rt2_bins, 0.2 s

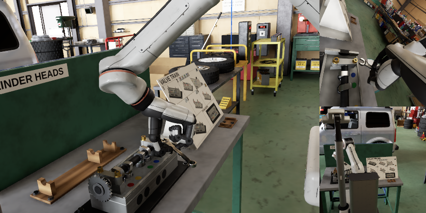R 520 120 109, -5 -3 -100, -58 -81 6, 0, tips 25 52 153, 26 81 156, 9 64 89, -14 61 79, -31 59 72. Base. Camera 189 764 476, 48 -83 -29, -87 -48 -6

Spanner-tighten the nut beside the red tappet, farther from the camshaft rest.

0 130 131 136 128 128 135 254 128 128 128 128 128 128 128 128 128 128 128 128 128 128 128 128 128 128
